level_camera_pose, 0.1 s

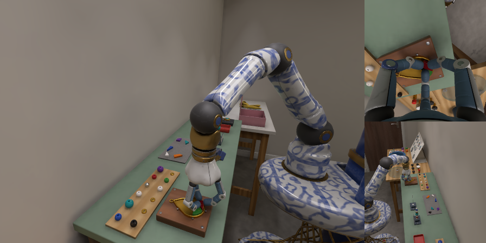R 55 369 374, 0 100 0, 29 0 -96, 11, tips 0 -12 133, 13 7 133, -12 7 132. Base. Camera 405, 0 32 95, 100 -1 0
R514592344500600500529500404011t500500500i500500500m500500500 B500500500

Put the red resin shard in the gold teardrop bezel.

R514593344500600500529500404000t500501499i494498496m505500498
